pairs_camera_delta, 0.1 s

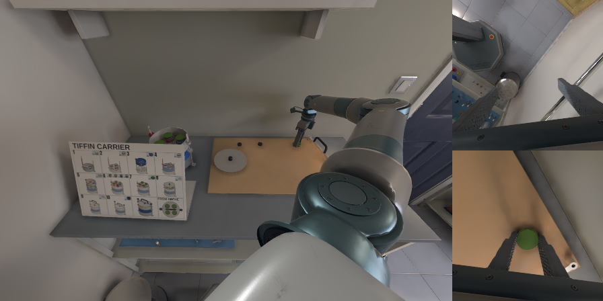R 437 -47 925, 0 75 66, 67 -49 56, 45. L -498 443 -100, 0 75 66, -71 46 -53, 128. Base. Head -45 41. Camera 1460, 0 -75 -66

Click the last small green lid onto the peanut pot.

R: position x=-9 y=-18 z=-20 rotation rx=-0.1 ry=+0.4 rz=+0.3 grip=-10 | L: position x=+0 y=+0 z=+0 rotation rx=+0.0 ry=+0.1 rz=-0.1 | base forward=+0 left=+0 turn_left=+0.0
